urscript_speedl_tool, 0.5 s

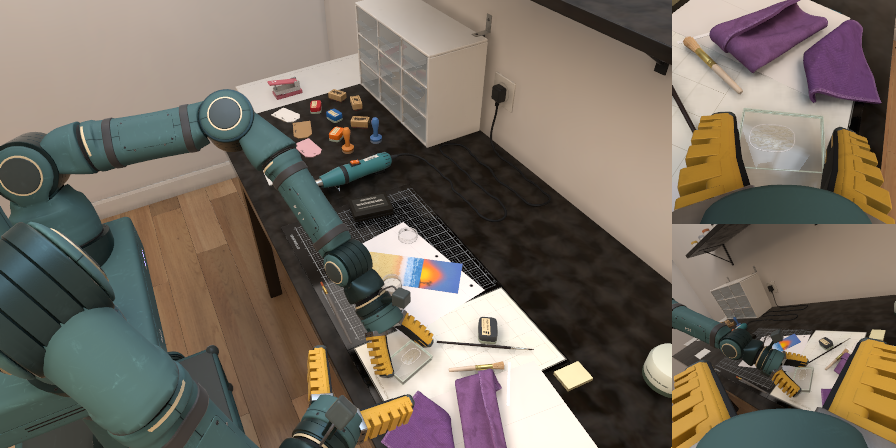R -20 616 400, 50 7 86, 84 19 -50, 87. L 49 831 573, 47 65 -59, -78 0 -62, 68. Camera 1631, -6 66 75, 100 9 0

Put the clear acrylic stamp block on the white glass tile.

speedl(in_tool([0.000, 0.000, 0.000, 0.00, 0.00, 0.00]), a=5) # right
rq_move(1) # right
speedl(in_tool([-0.025, 0.000, 0.021, 0.00, 0.00, 0.00]), a=5) # left
rq_move(84) # left
